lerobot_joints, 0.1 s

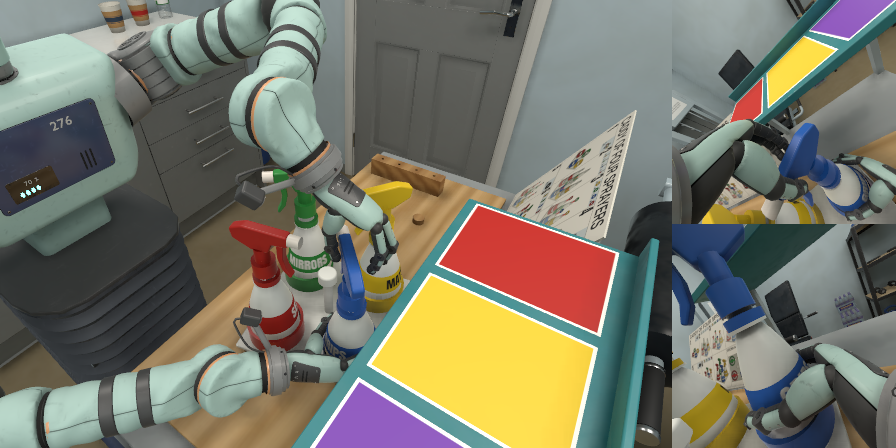R joints 59 21 -59 69 33 -6 106, 605 111 73, 1 97 -25, 100 -1 0, 76, tips 22 -2 104, 21 88 105, 6 84 106. L joints 114 49 -92 89 101 -90 112, 607 112 243, 0 0 -100, -95 -30 0, 36, tips 13 -13 105, 20 -61 106, 5 -61 105. Torso joints 229. Base. Camera 792 -189 607, -44 61 -66, 82 57 -2
{"right_j1.pos": 59.5, "right_j2.pos": 20.9, "right_j3.pos": -58.9, "right_j4.pos": 68.7, "right_j5.pos": 32.7, "right_j6.pos": -5.7, "right_j7.pos": 106.0, "right_grip.pos": 94, "right_thumb_x.pos": 22.4, "right_thumb_y.pos": -2.2, "right_thumb_z.pos": 103.8, "right_index_x.pos": 21.0, "right_index_y.pos": 88.1, "right_index_z.pos": 104.6, "right_middle_x.pos": 5.7, "right_middle_y.pos": 83.9, "right_middle_z.pos": 105.6, "left_j1.pos": 113.7, "left_j2.pos": 49.2, "left_j3.pos": -92.4, "left_j4.pos": 89.4, "left_j5.pos": 100.8, "left_j6.pos": -89.7, "left_j7.pos": 111.7, "left_grip.pos": 44, "left_thumb_x.pos": 13.1, "left_thumb_y.pos": -12.5, "left_thumb_z.pos": 104.9, "left_index_x.pos": 20.2, "left_index_y.pos": -60.5, "left_index_z.pos": 105.6, "left_middle_x.pos": 5.3, "left_middle_y.pos": -61.1, "left_middle_z.pos": 105.4, "t1.pos": 229.2, "forward.pos": 0.0, "left.pos": 0.0, "turn_left.pos": 0.0}

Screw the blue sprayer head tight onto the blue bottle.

{"right_j1.pos": 59.5, "right_j2.pos": 21.0, "right_j3.pos": -59.0, "right_j4.pos": 68.7, "right_j5.pos": 32.8, "right_j6.pos": -5.5, "right_j7.pos": 106.0, "right_grip.pos": 100, "right_thumb_x.pos": 14.4, "right_thumb_y.pos": -14.3, "right_thumb_z.pos": 101.8, "right_index_x.pos": 20.0, "right_index_y.pos": 91.1, "right_index_z.pos": 103.6, "right_middle_x.pos": 5.7, "right_middle_y.pos": 91.1, "right_middle_z.pos": 104.7, "left_j1.pos": 107.7, "left_j2.pos": 54.4, "left_j3.pos": -85.2, "left_j4.pos": 91.7, "left_j5.pos": 97.2, "left_j6.pos": -79.0, "left_j7.pos": 86.3, "left_grip.pos": 33, "left_thumb_x.pos": 13.1, "left_thumb_y.pos": -22.5, "left_thumb_z.pos": 103.9, "left_index_x.pos": 19.2, "left_index_y.pos": -58.5, "left_index_z.pos": 104.6, "left_middle_x.pos": 5.2, "left_middle_y.pos": -57.1, "left_middle_z.pos": 104.4, "t1.pos": 229.2, "forward.pos": -0.1, "left.pos": -0.1, "turn_left.pos": 0.0}
